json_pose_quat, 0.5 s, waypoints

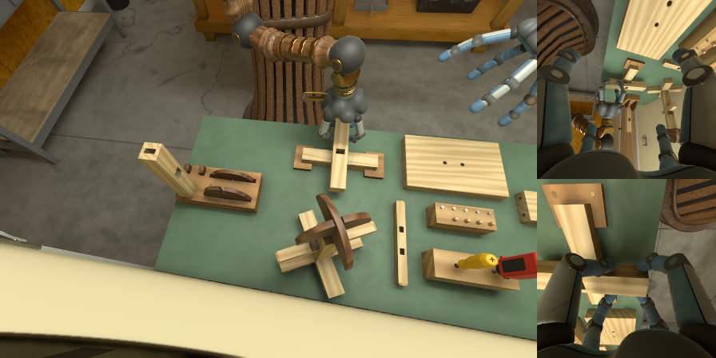R 500 155 74, 4 11 -99, -56 82 7, 60, tips 0 -41 178, 40 -3 177, -3 39 177, -40 3 177. L 532 443 268, 10 -57 -82, 60 69 -41, 195, tips 0 110 179, 110 0 179, 0 -110 179, -110 0 179. Base. Camera 990 -24 802, -41 -7 -91, 1 100 -8
{"right": {"position": [0.500, 0.155, 0.074], "rotation": [0.037, -0.294, 0.954, 0.047], "gripper": 0.060, "thumb": [0.000, -0.041, 0.178], "index": [0.040, -0.003, 0.177], "middle": [-0.003, 0.039, 0.177], "ring": [-0.040, 0.003, 0.177]}, "left": {"position": [0.532, 0.443, 0.268], "rotation": [0.140, 0.291, 0.907, -0.269], "gripper": 0.195, "thumb": [0.000, 0.110, 0.179], "index": [0.110, 0.000, 0.179], "middle": [0.000, -0.110, 0.179], "ring": [-0.110, 0.000, 0.179]}, "base": [0.000, 0.000, 0.000]}

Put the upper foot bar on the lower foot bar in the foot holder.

{"right": {"position": [0.496, 0.156, 0.063], "rotation": [0.060, -0.296, 0.953, 0.020], "gripper": 0.044, "thumb": [0.000, -0.031, 0.174], "index": [0.029, 0.008, 0.173], "middle": [0.009, 0.029, 0.173], "ring": [-0.028, -0.009, 0.172]}}
